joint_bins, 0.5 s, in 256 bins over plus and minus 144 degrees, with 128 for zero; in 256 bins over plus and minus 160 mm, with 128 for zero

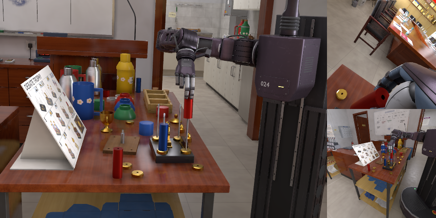R joints 98 69 -87 131 84 -60 25, 415 -143 990, 0 3 -100, 74 67 2, 22, tips 12 20 104, 20 55 105, 5 54 105, -8 36 47, -19 35 43. Torso joints 607. Base. Camera 1400 667 1245, -71 -66 -23, -69 72 5

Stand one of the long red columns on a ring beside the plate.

125 128 125 129 123 132 129 22 128 128 128 128 128 128 128 128 128 128 128 128 128 128 128 128 128 128 128
